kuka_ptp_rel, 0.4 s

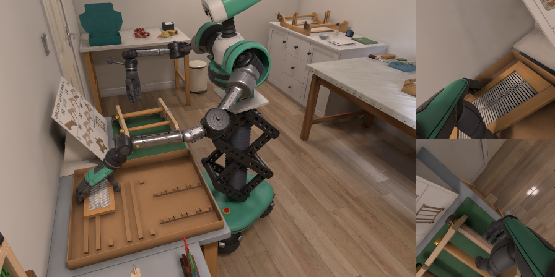R joints 56 57 -47 102 87 -84 122, 500 -171 121, 0 87 -50, 10 -49 -86, 38, tips 15 20 124, 21 73 125, 4 74 126, -13 74 122, -27 76 109. L joints 58 38 -37 54 49 -50 2, 691 388 17, 5 0 -100, -100 -1 -5, 96, tips 15 15 122, 21 -109 123, 4 -110 124, -12 -110 120, -28 -107 100. Torso joints 240. Base. Camera 565 1252 750, -27 -80 -54, -95 32 0

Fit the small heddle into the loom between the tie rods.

R: GRIP(38.4)
L: GRIP(89.0)
L: SET_thumb({thumb_x -0.2, thumb_y -4.9, thumb_z 1.7})
L: SET_index({index_x 0.1, index_y 4.8, index_z 1.4})
L: SET_middle({middle_x 0.0, middle_y 6.3, middle_z 1.1})
L: SET_ring({ring_x 0.1, ring_y 6.0, ring_z 1.1})
L: SET_little({little_x 0.3, little_y 4.8, little_z 3.1})
